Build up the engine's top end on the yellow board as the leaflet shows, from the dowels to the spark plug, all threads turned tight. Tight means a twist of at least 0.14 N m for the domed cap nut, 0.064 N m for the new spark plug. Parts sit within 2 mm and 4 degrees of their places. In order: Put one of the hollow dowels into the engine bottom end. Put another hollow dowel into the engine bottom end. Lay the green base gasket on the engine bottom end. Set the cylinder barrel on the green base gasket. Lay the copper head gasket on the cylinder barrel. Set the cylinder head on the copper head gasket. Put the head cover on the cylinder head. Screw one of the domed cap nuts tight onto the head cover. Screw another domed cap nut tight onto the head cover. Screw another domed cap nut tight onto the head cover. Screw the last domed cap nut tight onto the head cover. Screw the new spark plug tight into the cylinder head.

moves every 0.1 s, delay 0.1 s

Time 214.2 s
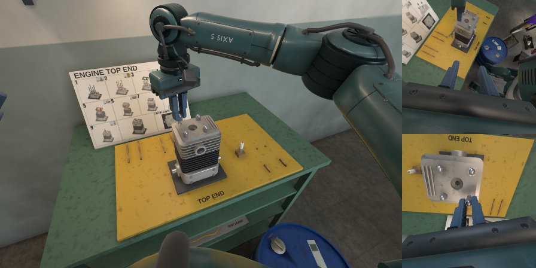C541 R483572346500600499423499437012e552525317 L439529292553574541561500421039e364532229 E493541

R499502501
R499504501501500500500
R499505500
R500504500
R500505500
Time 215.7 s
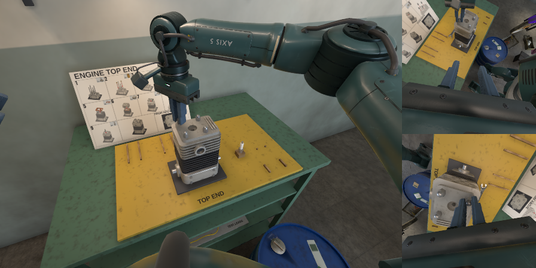C541 R483575346500600500428500569012e552524317 L439530292553574541561500421039e364532229 E493541

R499502500500557501500
R499501500500557500500e498493498
R499501500500557500500
R499501500500557501500
R499501500500557501500
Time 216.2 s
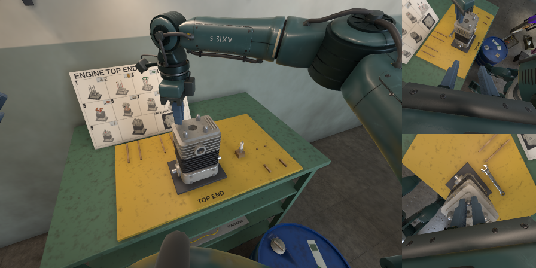C541 R483575346500600500523500597012e552520316 L439530292553574541561500421039e364532229 E493541

R499501501500557500500e498491497
R499501501500557500500
R499501501501557500500
R499501501501557500500
R499501501500557501500
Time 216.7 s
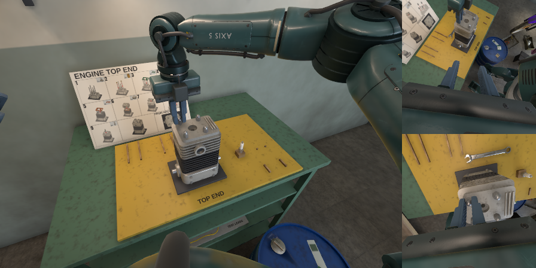C541 R483575346501600500595499530012e551517315 L439530292553574541561500421039e364532229 E493541

R499501501500557501500
R499501501500557500500
R499501501500557500500e496489495
R499501501501556500500
R500501501501553500500
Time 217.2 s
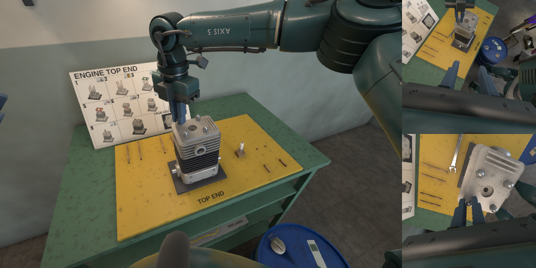C541 R483575346501600499575499434012e549513314 L439530292553574541561500421039e364532229 E493541

R500501500500534500500
R500501500500513500500
hold
hold
R500501500500498500510
R500501500500495500508
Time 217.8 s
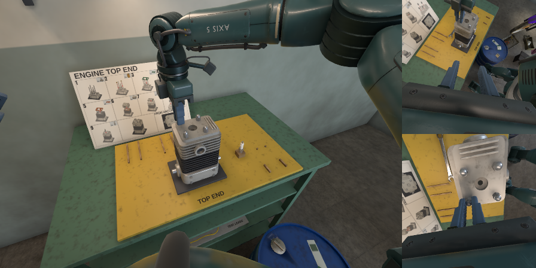C541 R483575346501600500543499410012e549510312 L439530292553574541561500421039e364532229 E493541

R500501500500488500500
R500500500500480500500
R500500500500466500500
R500500501500454500500
R500500501500448500500
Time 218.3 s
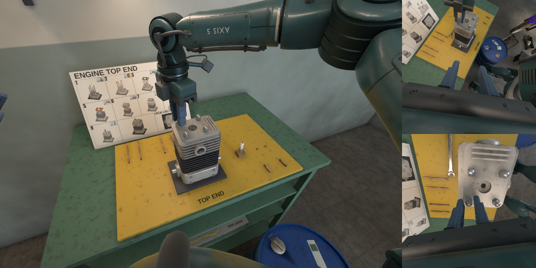C541 R483575346501600500568499427020e549512313 L439530292553574541561500421039e364532229 E493541

R500500500500447500500
R500500500500446500500
R500500500500446500500
R500500500500446500500
R500500500500446500500
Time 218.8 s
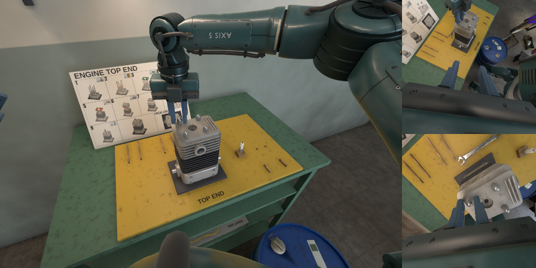C541 R483575346500600500599500515020e551516315 L439530292553574541561500421039e364532229 E493541

R500500500500446500500
R500500500500447500500e501503501
R500500500500447500500
R500499500501446500500
R500500500500446500500
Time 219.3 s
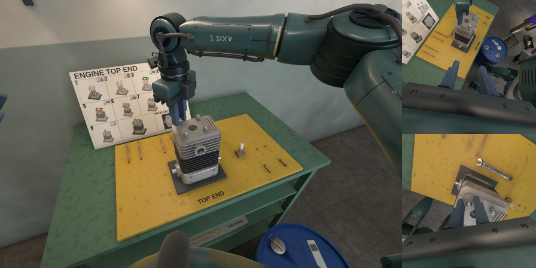C541 R483575346500600500544500590020e552519316 L439530292553574541561500421039e364532229 E493541

R500500500500446499500
R499500500500446500500
R499500500500446500500
R500500500500446500500
R500501500500447500500
